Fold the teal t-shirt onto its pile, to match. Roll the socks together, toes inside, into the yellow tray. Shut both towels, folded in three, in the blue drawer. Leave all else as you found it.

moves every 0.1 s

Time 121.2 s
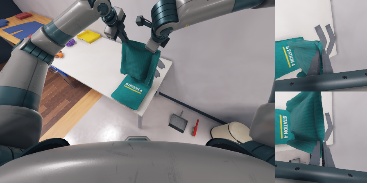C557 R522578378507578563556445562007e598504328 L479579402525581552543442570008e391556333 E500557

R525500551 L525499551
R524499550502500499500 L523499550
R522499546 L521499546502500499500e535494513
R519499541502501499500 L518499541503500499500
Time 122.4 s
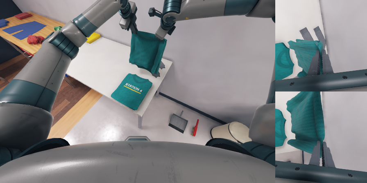C557 R536580409509575565555442560007e604513328 L492581434527579555542439567008e415554341 E500557

R498520498 L498520498
R496531494501500500500e496515507 L496531494
R494536490 L494536490e489523495
R493535487 L493535487e487523494
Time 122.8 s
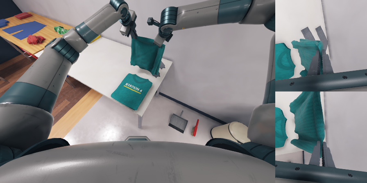C557 R535590408509575566556442559007e604516329 L491591432526579555542439567008e413560340 E500557

R490532482 L490531482e482522492
R488528478 L487528478e478522490
R486525474 L486526474
R485523473 L484524473
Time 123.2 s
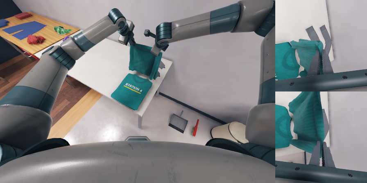C557 R531600401509575566556441559007e602521332 L488600426527579556542438567008e406566337 E500557

R484522472 L484522472
R484521471 L484520471
R484519471 L484519471
R484518471 L484517471
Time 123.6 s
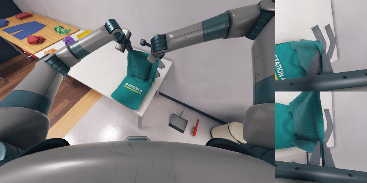C557 R526607392509575566556441559007e598525334 L483608417527579556542438567008e397573332 E500557

R486515474 L486514474
R488510479 L488510479e483507490
R493505486 L493505486
hold
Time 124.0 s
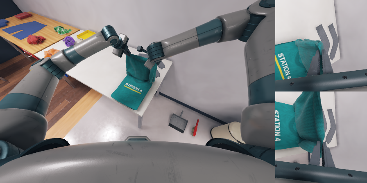C557 R522610386509575566556441559007e595527336 L479611411527579556542438567008e391576329 E500557

hold
hold
hold
L500499499
